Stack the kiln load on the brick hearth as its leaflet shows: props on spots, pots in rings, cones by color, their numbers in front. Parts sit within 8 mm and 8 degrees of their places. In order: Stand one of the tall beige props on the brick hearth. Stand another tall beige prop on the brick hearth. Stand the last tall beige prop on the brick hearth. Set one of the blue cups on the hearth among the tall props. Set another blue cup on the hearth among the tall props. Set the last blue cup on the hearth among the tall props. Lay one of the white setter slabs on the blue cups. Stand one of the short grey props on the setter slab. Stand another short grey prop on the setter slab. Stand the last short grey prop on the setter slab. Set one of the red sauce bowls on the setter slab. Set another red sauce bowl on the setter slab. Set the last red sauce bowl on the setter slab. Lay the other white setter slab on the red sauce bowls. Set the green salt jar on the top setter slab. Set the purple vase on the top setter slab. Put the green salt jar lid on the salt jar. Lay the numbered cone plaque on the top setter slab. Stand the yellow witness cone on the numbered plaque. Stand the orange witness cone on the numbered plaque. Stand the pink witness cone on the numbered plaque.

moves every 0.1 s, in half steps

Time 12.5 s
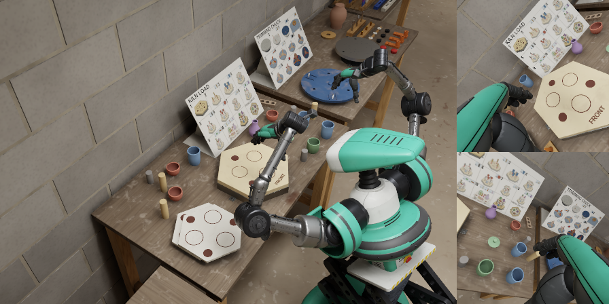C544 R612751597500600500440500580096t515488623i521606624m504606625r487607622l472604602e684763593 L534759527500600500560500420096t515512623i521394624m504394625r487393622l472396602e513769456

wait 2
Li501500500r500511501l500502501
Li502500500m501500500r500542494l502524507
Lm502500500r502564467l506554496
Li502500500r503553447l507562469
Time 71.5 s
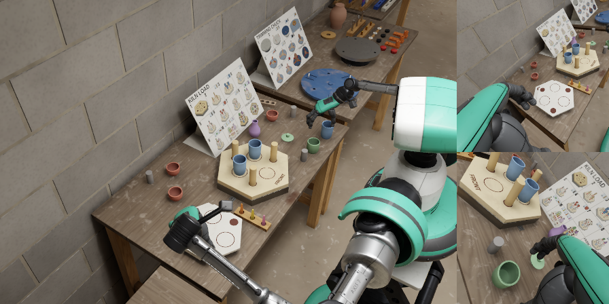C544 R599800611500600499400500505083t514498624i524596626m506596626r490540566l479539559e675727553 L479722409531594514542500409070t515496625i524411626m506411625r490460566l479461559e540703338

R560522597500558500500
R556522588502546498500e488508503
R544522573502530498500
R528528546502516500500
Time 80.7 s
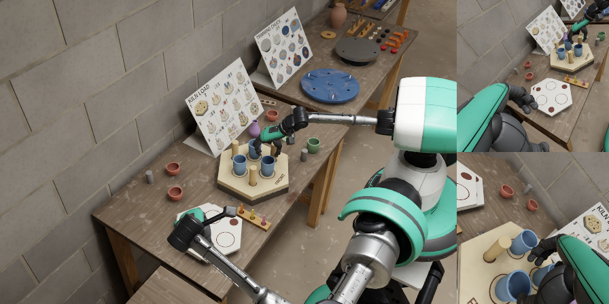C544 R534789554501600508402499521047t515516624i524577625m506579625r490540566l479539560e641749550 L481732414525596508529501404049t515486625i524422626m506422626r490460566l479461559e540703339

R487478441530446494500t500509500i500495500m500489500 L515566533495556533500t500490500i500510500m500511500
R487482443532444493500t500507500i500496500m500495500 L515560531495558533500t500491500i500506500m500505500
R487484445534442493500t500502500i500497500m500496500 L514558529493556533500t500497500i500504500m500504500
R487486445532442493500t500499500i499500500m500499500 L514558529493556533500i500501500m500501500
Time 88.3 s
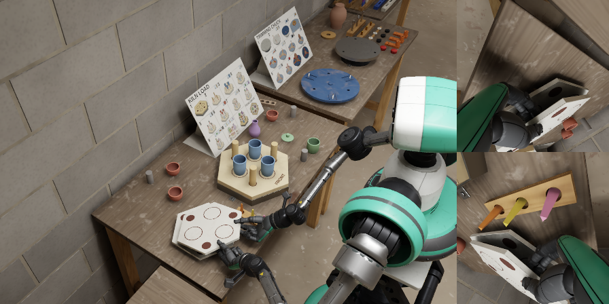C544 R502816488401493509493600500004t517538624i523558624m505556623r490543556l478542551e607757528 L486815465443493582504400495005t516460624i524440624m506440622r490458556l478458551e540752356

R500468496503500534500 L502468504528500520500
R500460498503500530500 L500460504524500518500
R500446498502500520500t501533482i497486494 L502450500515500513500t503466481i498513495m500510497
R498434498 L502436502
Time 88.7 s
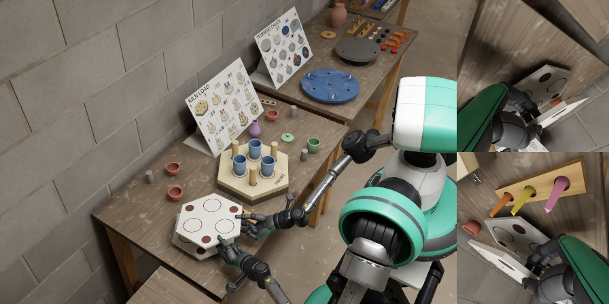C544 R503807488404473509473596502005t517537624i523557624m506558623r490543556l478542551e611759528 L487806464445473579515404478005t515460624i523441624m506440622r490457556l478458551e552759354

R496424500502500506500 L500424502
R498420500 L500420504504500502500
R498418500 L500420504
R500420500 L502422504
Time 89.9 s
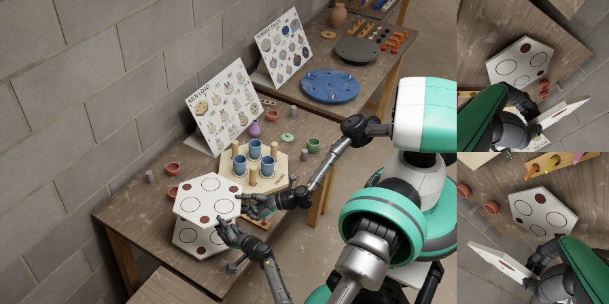C544 R502781488404472509472596503005t516538624i523557624m506558623r490543556l478542551e610749538 L486780464445472579516404477005t515460624i523440624m507439623r490457556l478458551e539740347

R519496533 L521498536
R531496556t501533482i498487495m500489496 L533498557
R540496573 L542498575
R548496588 L552498588
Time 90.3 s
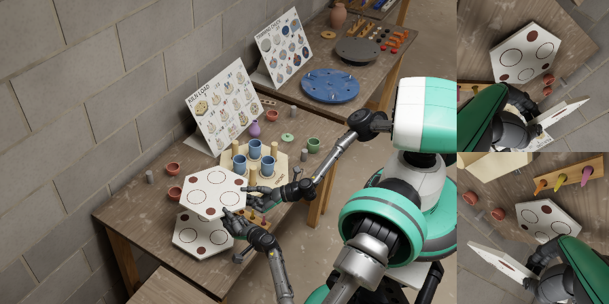C544 R508781499404472509472596503005t516538624i523558624m507558624r490543556l478542551e619747545 L492780475445472579516404477005t515460624i523440624m507439623r490457556l478458551e539748354

R552498596502498504500 L556498596504498502500
R554496598 L557498600
R554496598502500504500 L557498600
R554498598502500504500e583466527 L556498598502500504500e526562592
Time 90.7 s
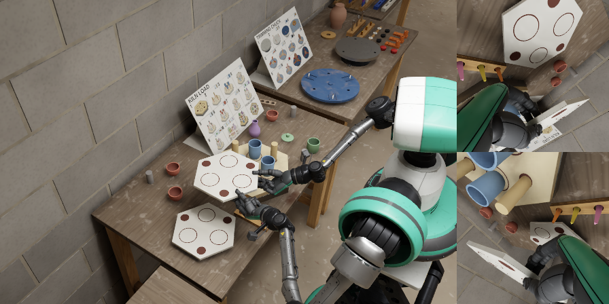C544 R520781519405471508472596503005t515538624i523558624m507559624r490543556l478542551e636741554 L504781496444471578516404476005t515459624i523440624m507439623r490457556l478458551e540763371

R554498598e582466521 L558498597
R554496598502500504500e581470513 L558498597504500502500
R554498598e579474505 L556500598
R554498598502500504500e574476500 L556500596t503465480i498513496m499510497
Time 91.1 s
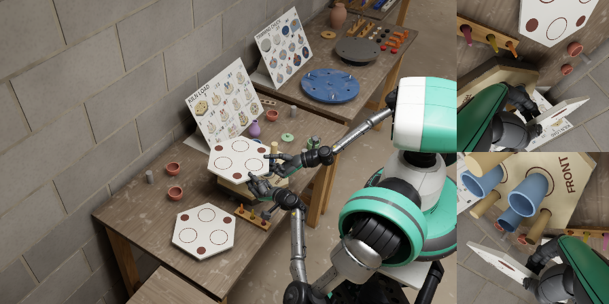C544 R531782540405471507471596504005t515538624i523558624m507559624r490543556l478542551e654733557 L516781517445469577517405475005t515459624i523440624m507439623r490457556l478458551e547773392

R554498596e568478496 L556500596502500502500
R554504592502500502500 L554504592
R547508586 L551508584
R538522565 L540522565
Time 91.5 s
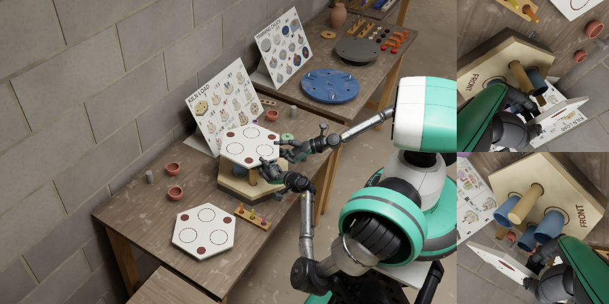C544 R543783560405471507471596504005t515538624i523558624m507559624r490543556l478542551e666730556 L527782537445469577518405474005t515459624i523439625m506438624r490457556l478458551e554776412

R526534544 L528536544
R512538521 L514540523
R503532508 L505536508
R500518498 L502522500
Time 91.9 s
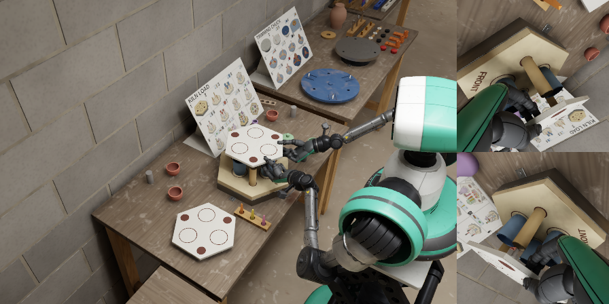C544 R546791566405471507471596504005t515538624i523558624m507559624r490543556l478542551e667733555 L531790543445469577518405474005t515459624i523439625m506438624r490457556l478458551e558776418

hold
hold
hold
R498506500502498504500 L500508500504498502500
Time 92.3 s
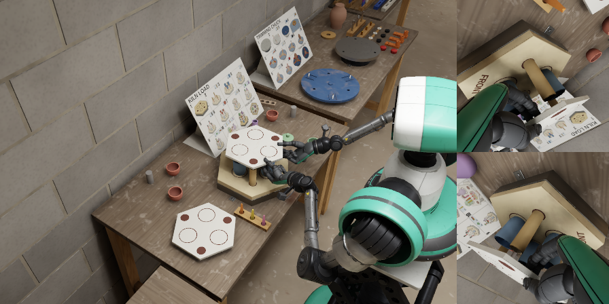C544 R547792566405471507471596504005t515538624i523558624m507559624r490543556l478542551e667733555 L531791543445469577517405475005t515459624i523439625m506438624r490457556l478458551e558776418

R496516502504498506500 L500520502506496503500
R498522502504498504500 L502526500
R500520498 L502522500
R502510498 L502510498
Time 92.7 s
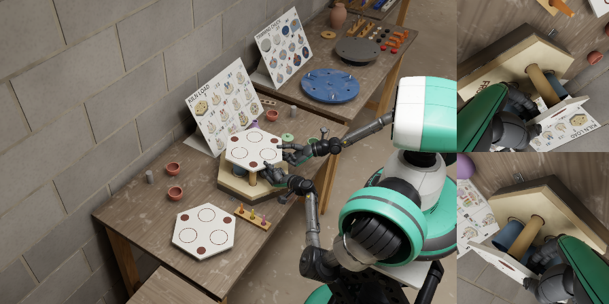C544 R546796567405470505470595506005t515538624i523558624m507559624r490543556l478542551e665736554 L531796543444467576519406473005t515459624i523439625m506438624r490457556l478458551e561776420

L502500498
hold
hold
R500500498t501526488i499490497m499491496 L500500500t502473486i499511496m500508497
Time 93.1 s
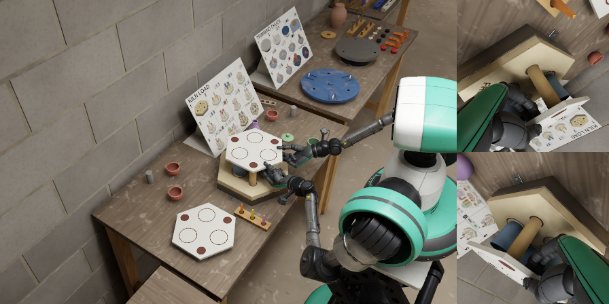C544 R546797567405470505470595506005t515538624i523558624m507559624r490543556l478542551e664736554 L531797543444467576519406473005t515459624i523439625m506438624r490457556l478458551e561776420

Rt500509497i500497499m499497499 L500502498t500490496i500504499m500503499
R500500498t500499500i500501500m500501500 Lt500501500i500499500m500499500
Rt500499500m500502500 Lt500501500i499498500m500498500
Rt500499499i499502500m501503500 Lt500501499i499498500m500497500
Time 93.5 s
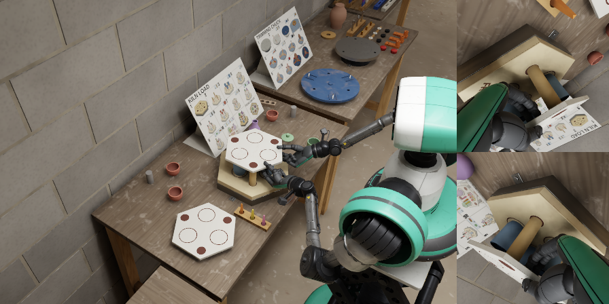C544 R546797567405469505469595506009t516536624i523560624m507560624r490543556l478542551e664736554 L531797543444467576519406472010t514462624i523438625m506437624r490457556l478458551e561776420

R502500500t500499499i500502500m500503500 L502500498t500501499i500497500m500497500
R516500499t500493499i500506500m500506500r500499501l500499501 L511500487t500506500i500494501m500494501r500501501l500501501
R534500497t500489501i501509501m500506501r500499502 L520500474t500512500i501494500m500494501r500501502l500500503
R546500496t500491501m499504501r500498506l501498505 L527498464t501513500i500496500m500496501r500502506l501502505
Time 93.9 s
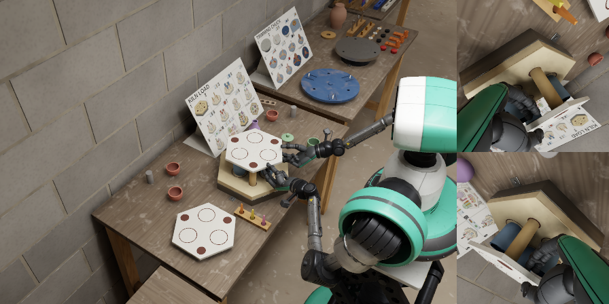C544 R551797566405469505469595506024t515528624i523567625m507566624r490542557l478541552e666735554 L534797540444467576519406472023t514470624i523432625m506431624r490458557l478459553e561777417

R552498498t500496501i500503501r500499505l501499503 L529496457t501507500i501500500m500500501r500501504l501501503
R552498498i500499500l501499506 L531496457m500502500r500501507l501502505
R546498496m500501500r500500502 L527498462t500499500m500502500r500501505
R528500498r500500502l500499504 L518498478i500501500l500501504
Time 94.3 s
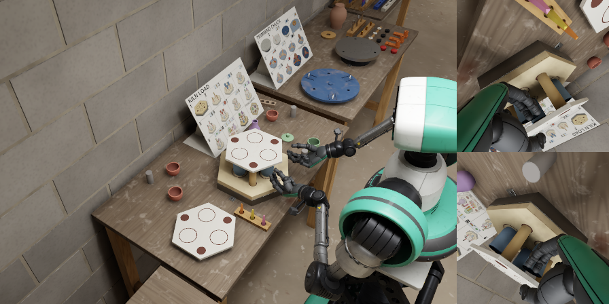C544 R561797566405469505469595506026t515526624i523568625m506567625r490541562l479540558e673730554 L540797531444467576519406473027t515474624i524432625m506432625r490460565l479461558e563779409

R510500499r500500502l500500502 L505498494
Rr500500502 Lr500500501
Rr500500502
Rr500500502 Ll501500500
hold
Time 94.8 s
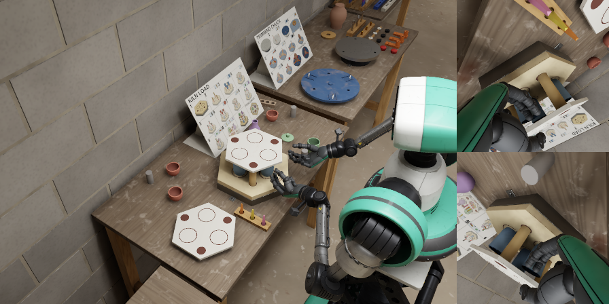C544 R561797566405469505469595506027t515526624i523568625m506568625r490541565l478539559e673730553 L540797531444466576519406472026t515474624i524433625m506432625r490460566l479461560e563780408

hold
hold
L498500500
hold
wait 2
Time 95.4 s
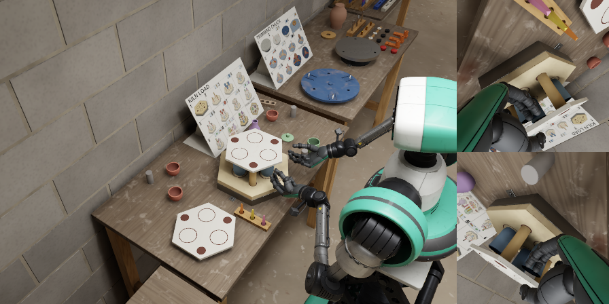C544 R561797566405469505469595506027t515526624i523568625m506568625r490541566l478539559e673730553 L540797531444466576519406472026t515474624i524433625m506432625r490460566l479461560e563780408

Le484496503
L502498500e453484510
Le429470520
L500500502e424462526
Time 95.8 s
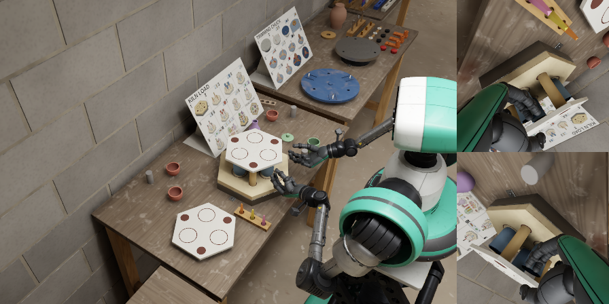C544 R561797566405469505469595506027t515526624i523568625m506568625r490541566l478539559e673730553 L540796531444466576519406472026t515474624i524433625m506432625r490460566l479461560e555776410

Le426456532
Le433454536
Le439448539
L500500500500500498500e445444543
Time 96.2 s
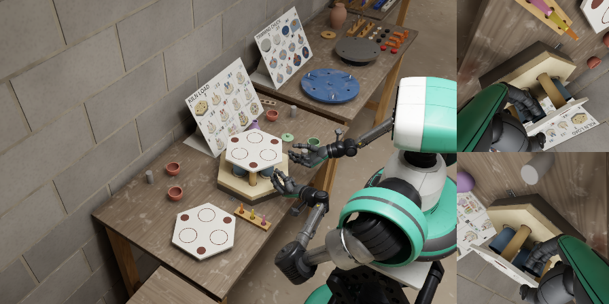C544 R561797566405469505469595506027t515526624i523568625m506568625r490541566l478539559e673730553 L540797531444466576520406472026t515474624i524433625m506432625r490460566l479461560e541767418

Le452440546
Le460440550
Le468436553
Le477434556
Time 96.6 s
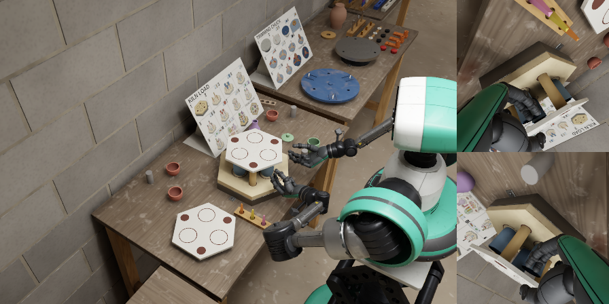C544 R561797566405469505469595506027t515526624i523568625m506568625r490541566l478539559e673730553 L540797531444466576519406472026t515474624i524433625m506432625r490460566l479461560e532754428

Le483432558
L500500500e493432559
Rt500498500i500502500m500502500 L500498498e499432558
R506502505492510505500t500492500i500508500m500508500 L490484479500496496500e486440525
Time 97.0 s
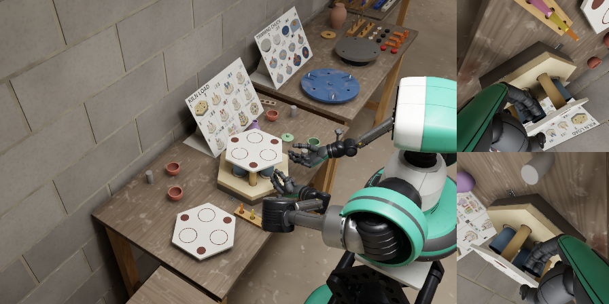C544 R561797566405469505469595506027t515526624i523568625m506568625r490541566l478539559e673730553 L540796531444466576519406472026t515474624i524433625m506432625r490460566l479461560e530740440

R513508513483522509500t500487500i500513500m500513500 L478468452499492490500e464454483
R513508511473534514500t500487500i500512500m500512500 L468452428498480476500e450460452
R511508507465544517500i500508500m500508500 L463442419499468464500
R508508505461550519500 L465440423501456460500
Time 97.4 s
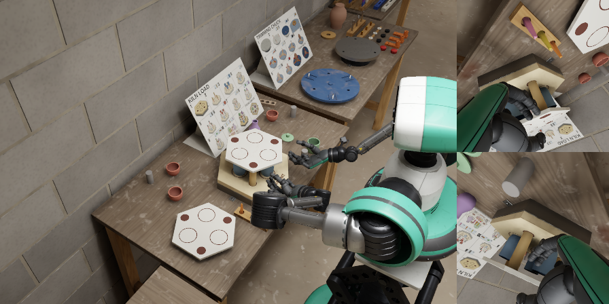C544 R564798569413463532460592497054t515512625i524581625m506581625r490541566l478539559e673733552 L533788517430477568508403475026t515474624i524433625m506432625r490460566l479461560e521730433

R508508505459550517500e486524497 L470446432503446462500
R507508507459550517500e482522498 L473450440505442465500
R505504508459550519500 L471452442507440467500
R504502506457550520500 L467450441511438469500
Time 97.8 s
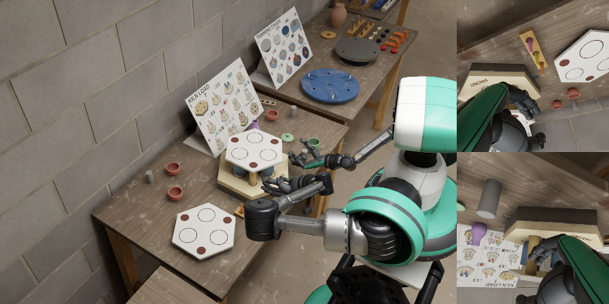C544 R566800572437468570445583489056t515511624i524582625m506582625r490541566l478539559e670738551 L526778503406498535492404472026t515474624i524433625m506432625r490460566l479461560e517730424

R505502508455548518500 L467452439514438471500
R505500508455546516500 L467450441516438473500
R505502510453546516500 L465452441518440474500
R505500512453544518500 L463452439522440476500e489496461
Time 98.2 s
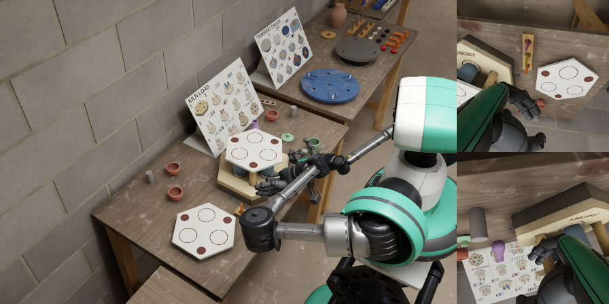C544 R569801575468489594431571485056t515511624i524582625m506582625r490541566l478539559e667742551 L519769488402517493488411457026t515474624i524433625m506432625r490460566l479461560e515731417

R505498514451544518500 L463452439524440476500e482476457
R505498514451542516500 L463452437524442476500e478452452
R503498514449540516500 L461452437526444474500e477436440
R505498516449538516500 L460450435530444473500e482430425
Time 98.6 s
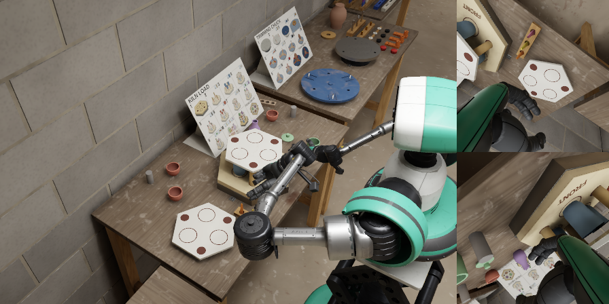C544 R571803578498522597418555486056t515511624i524582625m506582625r490541566l478539559e665742551 L512760474417539460494422438026t515474624i524433625m506432625r490460566l479461560e510722406

R507498517447536516500 L460450435532446473500e488432411
R508498519445536517500 L460450435534448473500e500450404
R508498519445534519500 L460452433534448471500e509474397
R510498521443532519500 L460450431536452469500
